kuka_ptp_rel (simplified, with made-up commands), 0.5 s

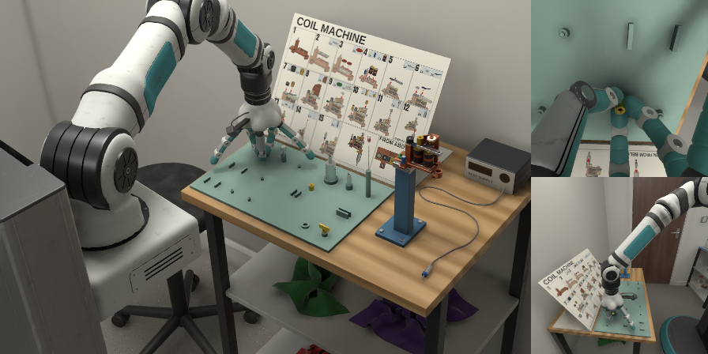R joints -26 71 64 0 45 -19, 660 289 18, 0 0 -100, 71 70 0, 3, tips 0 -8 145, 110 -36 131, 6 8 146, -7 9 146, -111 -36 130. Torso joints 789. Base. Camera -444 -944 1162, 54 60 -59, 71 -70 -6

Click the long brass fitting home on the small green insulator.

PTP_REL {A1 0.15, A2 -2.46, A3 2.16, A4 0.01, A5 0.30, A6 -0.15}
GRIP(9.1)
